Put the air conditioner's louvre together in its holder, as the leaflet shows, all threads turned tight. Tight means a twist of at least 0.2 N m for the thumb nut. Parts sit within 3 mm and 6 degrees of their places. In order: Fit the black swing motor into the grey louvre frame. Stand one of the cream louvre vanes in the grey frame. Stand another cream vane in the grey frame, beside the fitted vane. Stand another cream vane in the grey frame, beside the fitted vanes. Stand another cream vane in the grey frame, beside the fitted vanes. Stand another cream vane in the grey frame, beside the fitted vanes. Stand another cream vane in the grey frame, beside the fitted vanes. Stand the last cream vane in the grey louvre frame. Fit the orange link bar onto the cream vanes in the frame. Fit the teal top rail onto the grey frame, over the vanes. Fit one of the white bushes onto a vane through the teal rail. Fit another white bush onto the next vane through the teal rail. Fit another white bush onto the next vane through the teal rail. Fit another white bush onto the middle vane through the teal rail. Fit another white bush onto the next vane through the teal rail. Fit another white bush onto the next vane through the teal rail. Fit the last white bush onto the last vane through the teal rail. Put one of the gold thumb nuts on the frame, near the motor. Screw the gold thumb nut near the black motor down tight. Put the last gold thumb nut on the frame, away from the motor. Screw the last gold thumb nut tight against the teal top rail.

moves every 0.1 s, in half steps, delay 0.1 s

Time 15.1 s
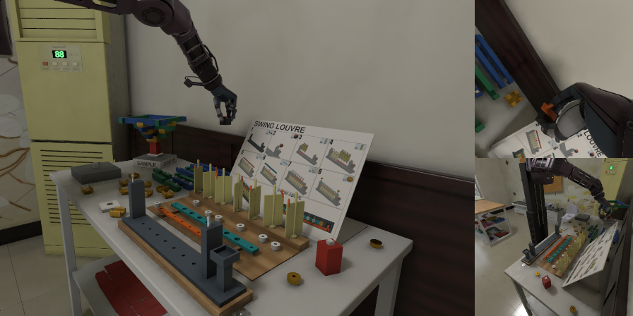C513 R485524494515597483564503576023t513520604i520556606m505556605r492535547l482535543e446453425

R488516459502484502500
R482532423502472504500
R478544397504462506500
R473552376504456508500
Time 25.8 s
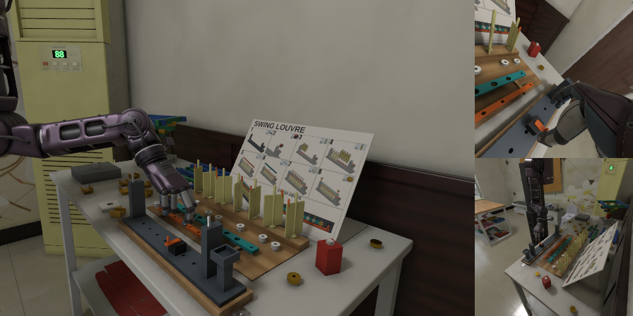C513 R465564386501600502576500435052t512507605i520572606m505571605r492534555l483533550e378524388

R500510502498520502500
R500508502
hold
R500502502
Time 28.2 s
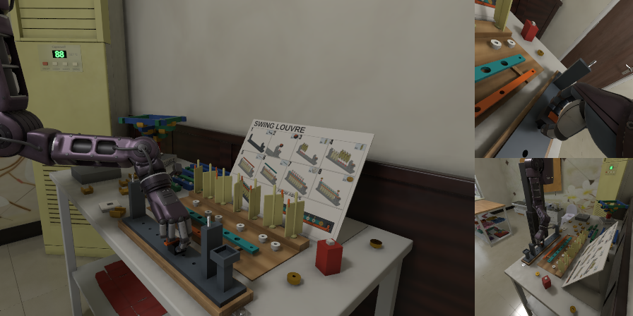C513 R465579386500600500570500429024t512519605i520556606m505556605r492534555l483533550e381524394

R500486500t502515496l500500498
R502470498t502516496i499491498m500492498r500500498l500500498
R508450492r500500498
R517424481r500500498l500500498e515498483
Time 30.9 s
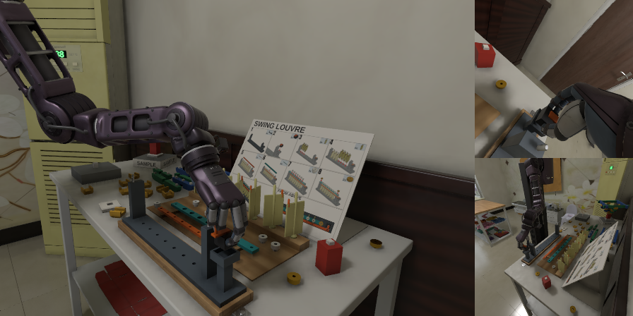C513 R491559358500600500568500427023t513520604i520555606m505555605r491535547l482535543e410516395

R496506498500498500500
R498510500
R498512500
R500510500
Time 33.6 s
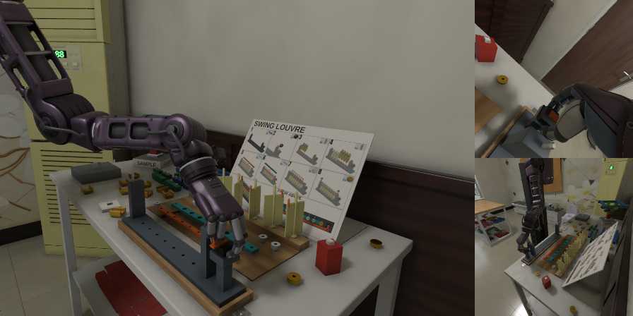C513 R491564358500600500569500428032t512516605i520561606m506560605r491536547l482535542e409516394

Rt500498500
R496498504t500497500
R496498504
hold
hold
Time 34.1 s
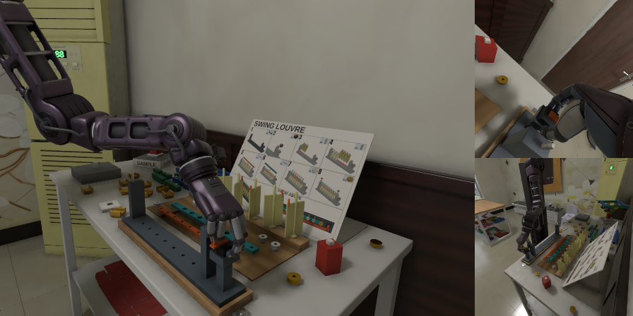C513 R491564358500600500569500428032t512516604i520561606m506560605r491536547l482535542e409516394

R496494504t500496500
R496488504t500495500
R498472504500494500500
R498452504500486500500t500494500
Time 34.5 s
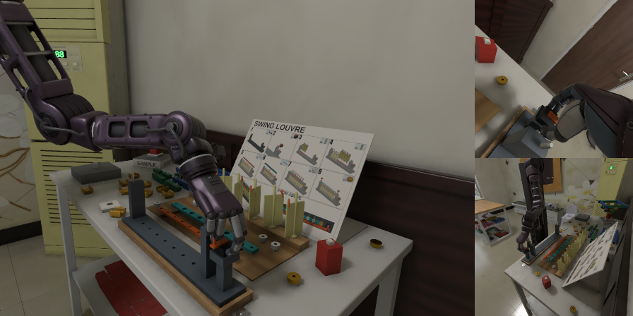C513 R490562358500600500569500428032t512515604i520561606m506560605r491536547l482535542e409517394

R494450498500462500500t500499500i500501500r500500501l500500501
R492464494500432500500t500503500m500501500r500499503l500499503
R490484491500410500500t500505500r500497504l500498505
R490494491500400500500r500498505l500499503
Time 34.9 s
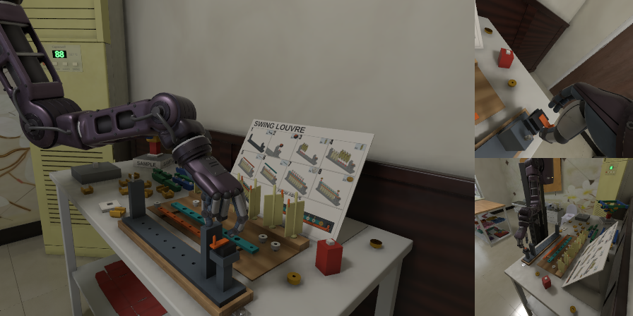C513 R490554358499600499588500453035t512513604i520561606m506561605r492535549l482534544e406518389

R490498493502398500500r500499503
R488500493502398500500l501499502
R490502493502400500500t500501500r500500502l501499503
R490502493502402500500
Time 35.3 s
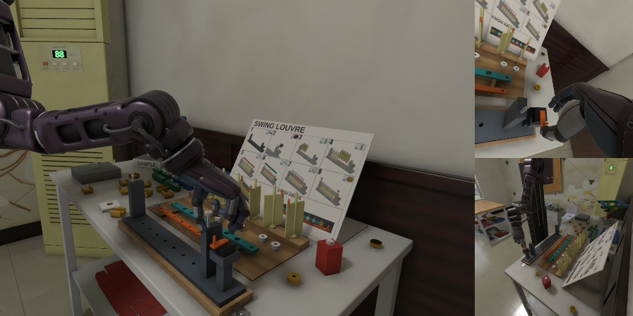C513 R488554356499600499598501520033t512516604i520562606m506561605r492534552l482533548e401515368

R492508496502418500500r500500502e536450436
R492516496502440500500r500500502l500500501e535460458
R496522498502466500500
R496520500502486500500
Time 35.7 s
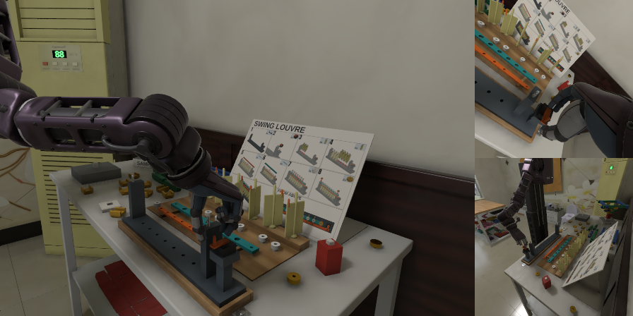C513 R487557355499600499576501565032t512517604i520562606m506561605r492534555l482533550e406507355

R498518502
R498516502500500500500
R498520502
R498526500
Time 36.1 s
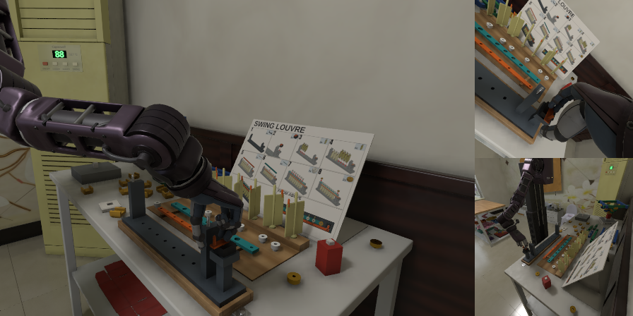C513 R487559355500600500573499568032t512517604i520561605m506561605r492534556l482533550e408506355

R498526500
Ri501502500m499502501
R496524500
Rm499503502
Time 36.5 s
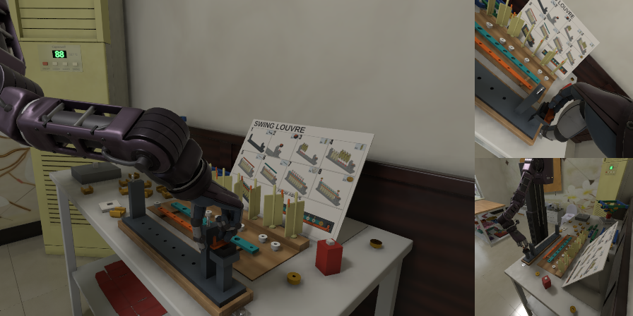C513 R487560355501600501573498568031t512517604i520560604m505560604r492534556l482533550e409505355

Ri501503501
hold
R496520500i500503502m500504503
R496514500
R496506500i500504502
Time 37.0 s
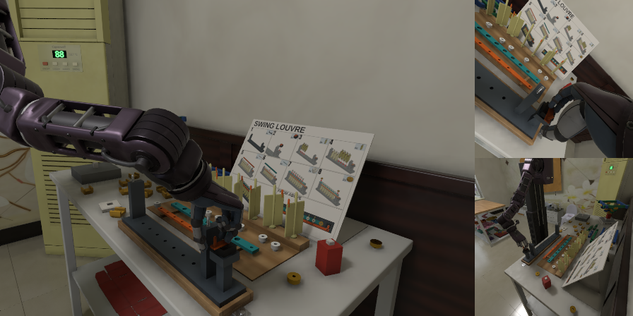C513 R487560355502600501573498568031t512517604i520560604m505560604r492534556l482533550e409505355

R496496502m500504502
R498484506
R497458518498496502500i500501500e489490477
R494434536498490500500i500498499m500499499e486476457
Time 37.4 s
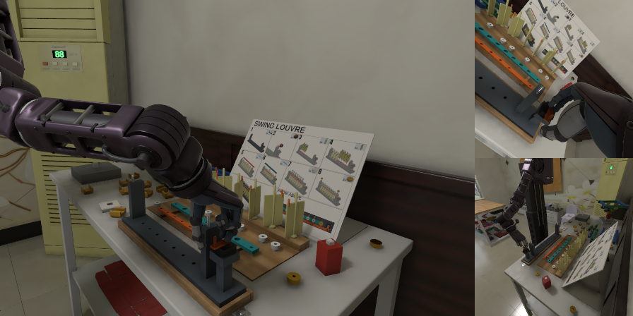C513 R487559355499600500574500568035t512517604i520564606m505564607r492534556l482533550e408506354

R486416563500482500500m500498499e487460441
R481414591500474500500i500498499e499450442
R479428617502466502500m500499499e517448455
R476448633502460502500m500499499e531464482
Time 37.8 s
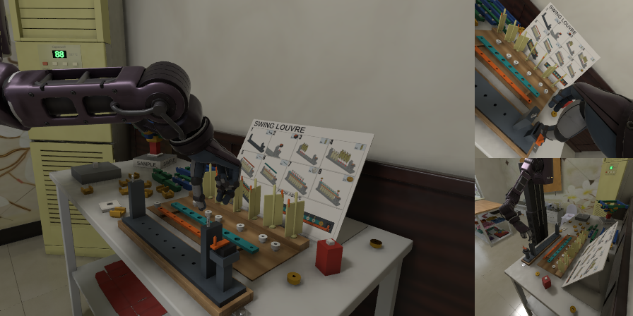C513 R485544366500600499566501576033t512517604i520562605m505563606r492534556l482533550e405499344

R476468641502458502500e539486510
R475480645502456500500e549488523
R473486647502456500500e556486531
R473490645502456500500
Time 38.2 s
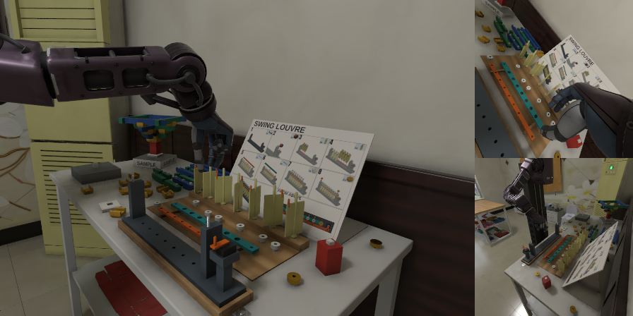C513 R480537392499600499542501591032t512517604i520561605m505562605r492534556l482533550e412494344

R475490645502456500500e560502564
R475488645502456500500e562502574
R475488647502456500500e565494582
R475488645502458500500e563490590
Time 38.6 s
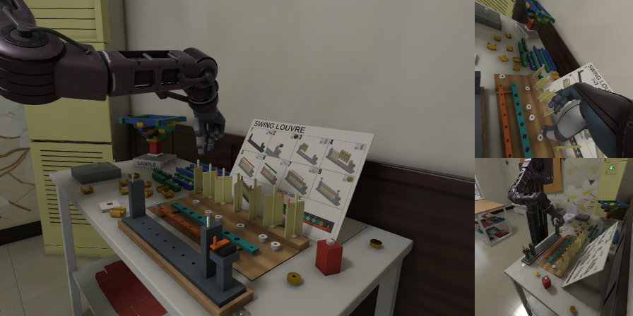C513 R475535420499600499513501599032t512517604i520561605m505562605r492534556l482533550e424493355

R475488645502458498500e562482598
R475488645502458498500e558480610
R475488645502456500500e549478621
R475486645502456500500e540474633
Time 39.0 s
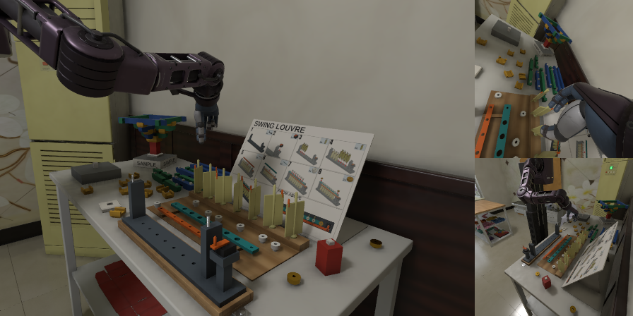C513 R470533448499600499485501599032t512517604i520561605m505562605r492534556l482533550e436491374

R476486639502458500500e530466636
R477488627502462498500e518460629
R480490597502470498500e506464607
R486492565502480498500e502472576
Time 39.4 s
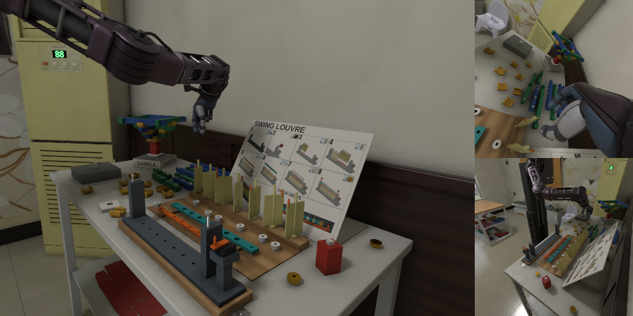C513 R466531475498600499457500590032t512517604i520561605m505562605r492534556l482533550e443485400

R492496532
R495498510
R496498500500500500500
R496498500
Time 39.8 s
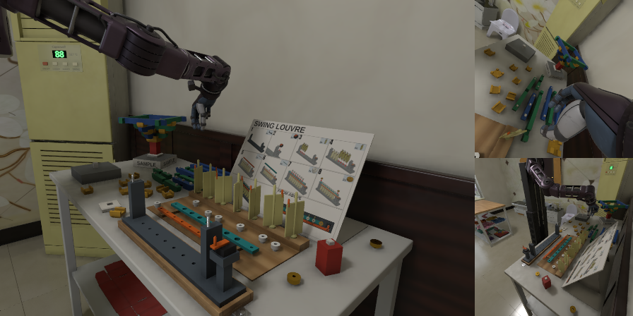C513 R464531484499600500449500586032t512517604i520562605m505562605r492534556l482533550e443481410

hold
hold
R498504500
R498516500e500518500
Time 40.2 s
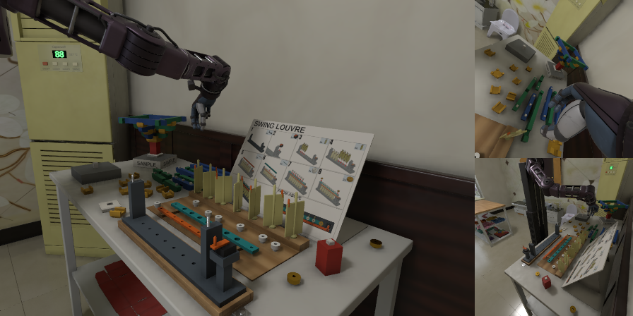C513 R464530484499600500449500586032t512517604i520562605m505562605r492534556l482533550e443481410

R496532500e500536498
R496548500e500548500
R498554500e498550502
R498554500e498548502
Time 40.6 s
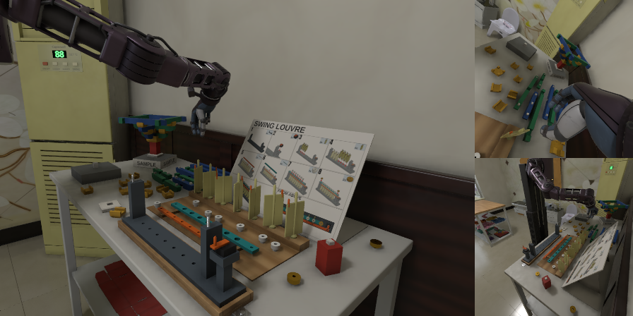C513 R464536484499600500449500586032t512517604i520561605m505562605r492534556l482533550e442487410

R498548500e500546500
R498544500e500546500
R498542500e500546500
R496540502e500544498
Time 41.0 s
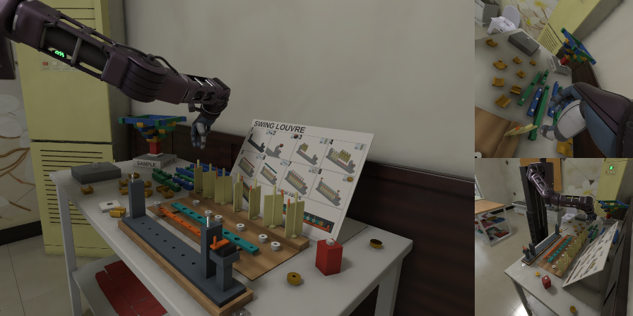C513 R464547484499600500449500586032t512517604i520562605m505562605r492534556l482533550e442496411

R496530502e504540496
R498514500
hold
hold
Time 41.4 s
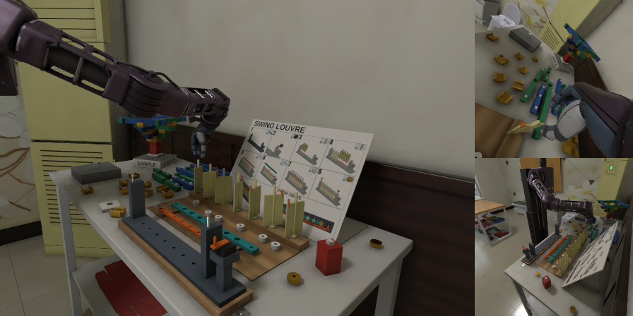C513 R464553484499600500449500586032t512517604i520562605m505562605r492534556l482533550e443504410

hold
hold
hold
R498522498500500498500t500505500i500498500m500498500
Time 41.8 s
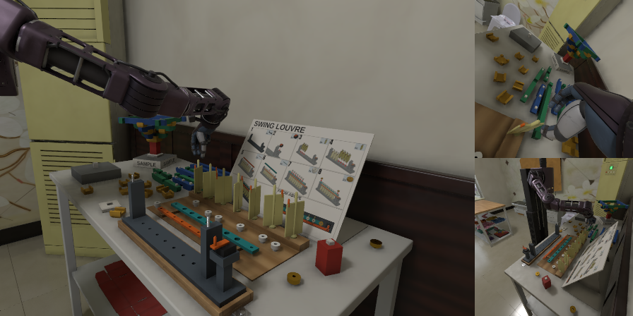C513 R464553484499600500449500586032t512517604i520561605m505562605r492534556l482533550e443503410

R498544498t502522494i499489498m500490497r500500498l500501499
R498556498t501508498i500496499m500496499r500500499l501500500
R498552498t502524491i499487497m500488496r500500498l500500498
R496536498t499490503i501503501m500503502r500500501l500500501
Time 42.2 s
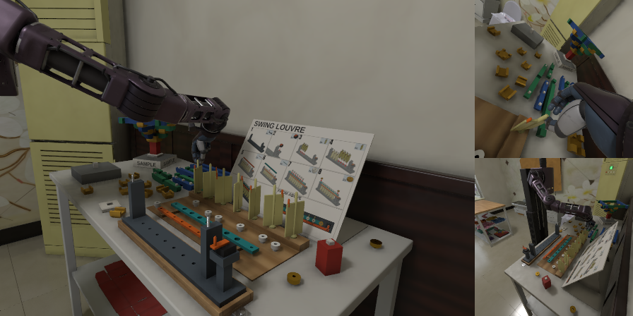C513 R464561483499600500449500586012t514530602i519555604m505555603r492534554l482533550e441506412

hold
Rt499482505i501507502
Rt500493502i500503501
Rt500498500
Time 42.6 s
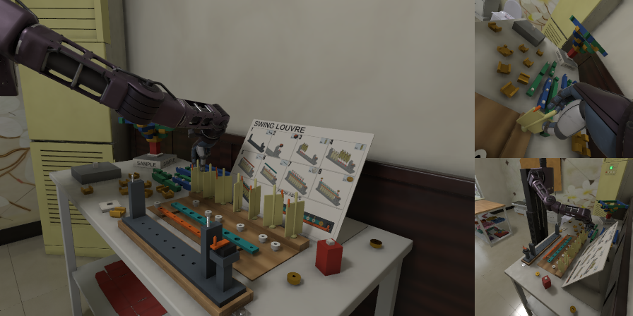C513 R464565483500600500449500586024t513521605i520557605m505558605r492534555l482533550e440507413

hold
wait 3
R500498500t500505500i500494500m500495500
R502498498
R502498496t500505500i500494500m500495500
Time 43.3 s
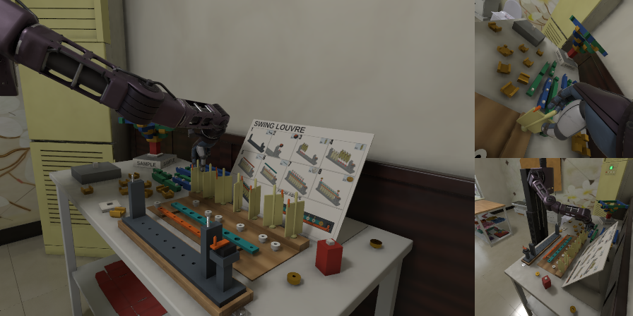C513 R464565483500600500449500586023t513521604i520557606m505557605r492534555l482533550e440507413

R502500494t500504500i500494500m500495500
R502500494t500504500i500494500m500495500
R502498496t500504500i500494500m500495500
R502498496t500504500i500493500m500495500
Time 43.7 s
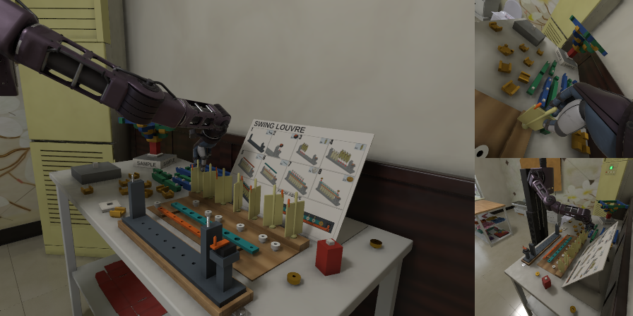C513 R465565482500600500449500586010t513527604i520549606m505550605r492534555l482533550e440507413

R502498496t500504500m500495500
Rt500504500m500495500
Rt500503499i499497499m500499499
Rt501509497i498495498m500497498r500500499l501500499
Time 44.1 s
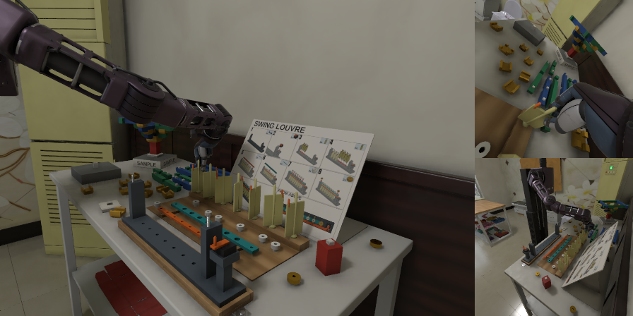C513 R466564481500600500449500586002t513530605i521544606m505545606r492534555l482533550e440507413

Rt501514494i498492497m500495496r500500497l501500498
R498494500t502515494m500494496
R498488500i498491497m499493497l501500498
R498480500r500500498l500500498
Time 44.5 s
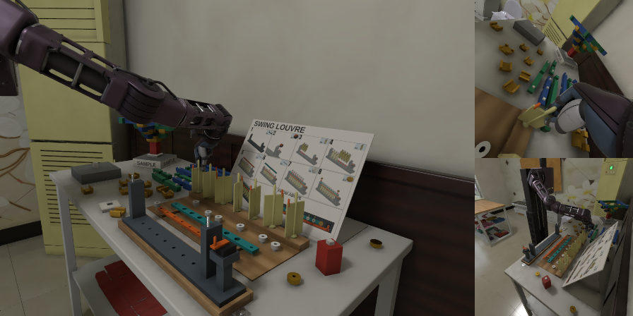C513 R466564481500600500449500586000t513532604i521543606m506545605r492534553l482533549e440507413

R496474500r500500498
R496468500t502515495r500500498l500500498
R496466496
R487470477500498500500i497493497r500500498l500501498
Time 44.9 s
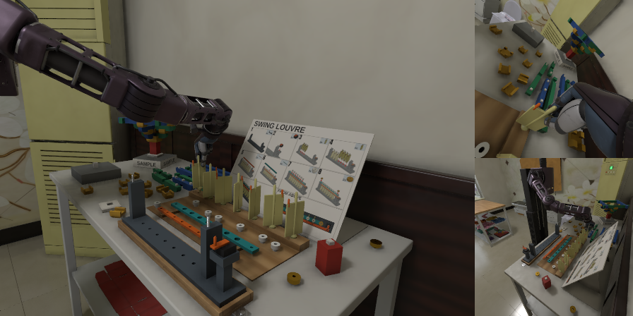C513 R466560481500600500449500586000t513531604i521542605m505544605r492533551l482533547e441506411

R475478452500496500500
R461486416500492500500
R449492385500488500500t502515494r500501498l500501498
R440494368500486500500e497492354
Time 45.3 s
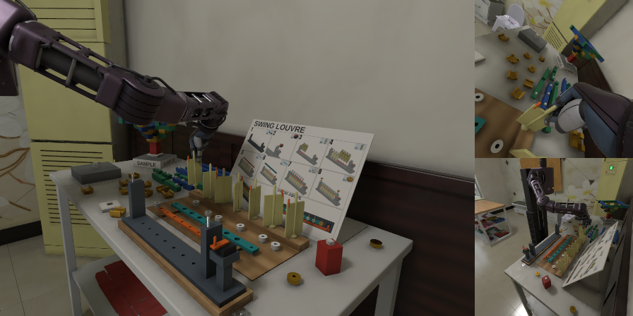C513 R462555473500600500447500585000t513532604i520543606m505544605r492533549l482534545e443507398

R436496366500486500500
R436496366500486502500
R436498366500486502500i498491496r500501499
R439498370500488502500
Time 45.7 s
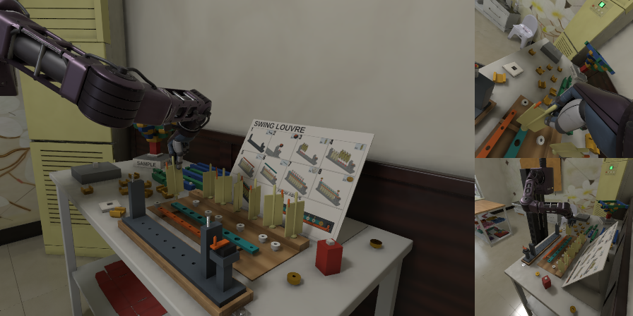C513 R451554447501600500439500580000t513532604i520543606m505544605r492534548l482535543e441503369

R443500378498488502500
R457502407498490502500
R471504440
R488506471
